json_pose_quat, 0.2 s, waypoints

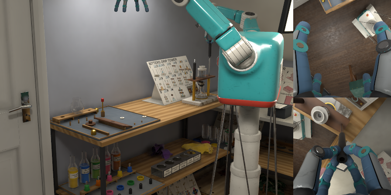R 349 -695 1247, -1 -1 -100, -56 -83 1, 12, tips 0 -13 123, 13 0 123, 0 12 123, -12 0 123. L 504 240 1465, 0 0 -100, 0 -100 0, 126, tips 0 73 123, 73 0 123, 0 -73 123, -73 0 123. Base. Camera -187 1832 1493, 35 -91 -24, -93 -36 0
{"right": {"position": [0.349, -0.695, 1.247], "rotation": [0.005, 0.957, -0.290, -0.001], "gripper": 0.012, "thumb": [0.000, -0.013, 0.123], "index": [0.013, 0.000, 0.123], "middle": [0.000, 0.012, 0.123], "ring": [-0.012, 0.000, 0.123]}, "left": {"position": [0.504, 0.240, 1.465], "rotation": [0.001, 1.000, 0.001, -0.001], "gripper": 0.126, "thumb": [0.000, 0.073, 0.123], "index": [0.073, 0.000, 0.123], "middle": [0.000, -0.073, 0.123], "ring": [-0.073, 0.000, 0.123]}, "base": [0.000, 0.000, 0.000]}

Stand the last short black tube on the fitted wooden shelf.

{"right": {"position": [0.349, -0.696, 1.241], "gripper": 0.000, "thumb": [0.000, 0.000, 0.116], "index": [-0.005, 0.000, 0.113], "middle": [0.000, -0.005, 0.113], "ring": [0.004, 0.000, 0.113]}}
